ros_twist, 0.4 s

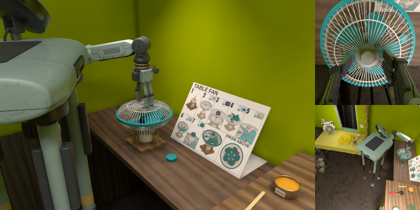R 457 -375 230, 0 0 -100, -87 -50 0, 66. Base. Camera -662 -309 664, 92 -11 -38, -12 -99 -2

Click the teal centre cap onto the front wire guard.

twist: {linear: {x: -0.098, y: -0.045, z: 0.085}, angular: {x: -0.10, y: -0.11, z: 0.17}}
gripper: {position: 0.066}
cmd_vel: {linear: {x: 0.000, y: 0.000}, angular: {z: 0.000}}
